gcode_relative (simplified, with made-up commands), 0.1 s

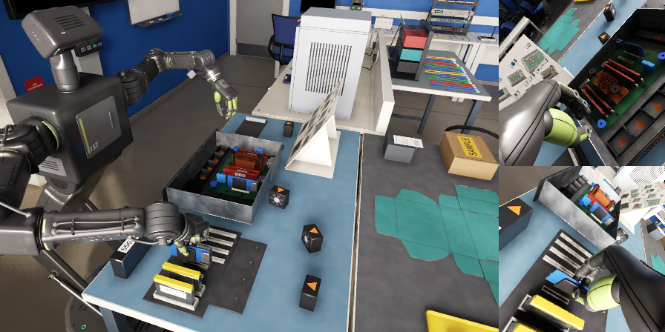R 485 -213 109, 1 2 -100, -1 100 2, 5, tips 14 37 124, 24 56 126, 6 57 125, -10 41 57, -22 41 52. L 350 397 192, 1 0 -100, -96 26 -1, 13, tips 15 -33 125, 24 -61 125, 7 -61 125, -10 -40 66, -22 -39 60. Base. Camera 789 -715 745, -24 80 -56, 95 30 3

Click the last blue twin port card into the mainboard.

T1 G91 G1 X-0.1 Y6.7 Z10.2 A0.0 B0.0 C0.0 S0.0
